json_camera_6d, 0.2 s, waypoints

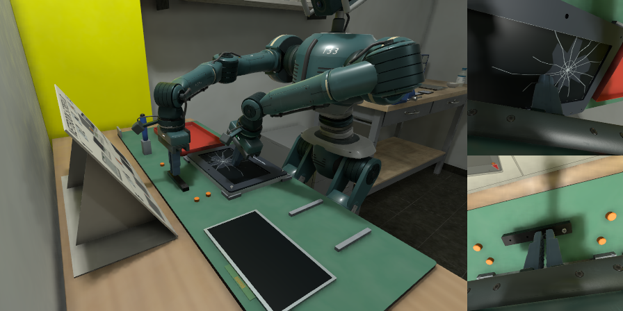R -164 40 755, -2 91 41, -54 -35 76, 6. L 7 18 820, -25 68 69, -49 -71 51, 0. Base. Camera 392, 2 -91 -41
{"right": {"position": [-0.164, 0.040, 0.755], "rotation": [-0.839, 0.206, -0.504, -0.544, -0.355, 0.760], "gripper": 0.006}, "left": {"position": [0.007, 0.018, 0.820], "rotation": [-0.838, 0.210, -0.504, -0.487, -0.706, 0.515], "gripper": 0.000}, "base": [0.000, 0.000, 0.000]}

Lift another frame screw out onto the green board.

{"right": {"position": [-0.164, 0.044, 0.757], "rotation": [-0.838, 0.205, -0.505, -0.545, -0.355, 0.760], "gripper": 0.000}, "left": {"position": [0.008, 0.023, 0.822], "rotation": [-0.838, 0.214, -0.502, -0.490, -0.702, 0.517], "gripper": 0.000}, "base": [0.000, 0.000, 0.000]}
